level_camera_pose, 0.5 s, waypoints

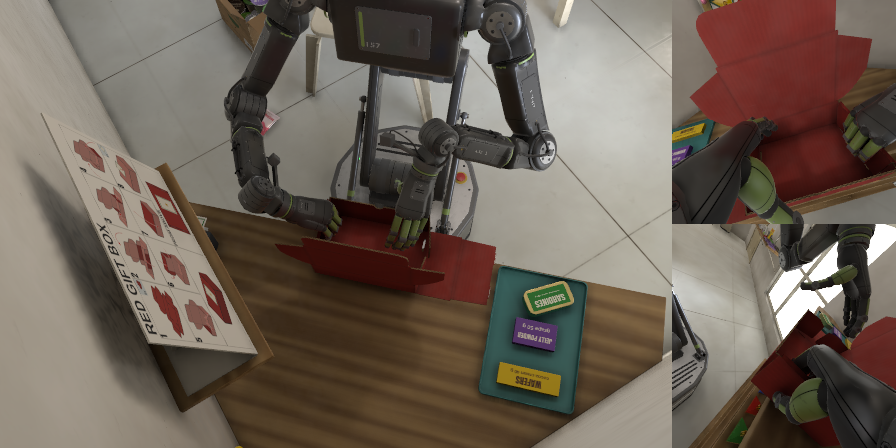R -162 1442 642, 14 99 -2, 99 -14 -7, 4, tips 16 40 123, 20 60 125, 5 58 124, -12 56 121, -27 57 109. L 1 1355 619, -37 93 7, 13 -2 99, 96, tips 15 30 112, 21 -123 113, 4 -123 114, -13 -124 111, -28 -116 93. Base. Camera 2315, -9 91 40, 100 9 0
R459861411514599498599486493004t500500500i500500500m500500500r500500500l500500500 L500839405463593507513498599096t500500500i500500500m500500500r500500500l500500500 B500500500

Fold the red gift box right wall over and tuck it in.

R460861411514599498599486494000t499516494i500490496m500495497r500498499 L487836407436575518522496597096t500487509i500511508m500511508r500510506l500508507 B500500501
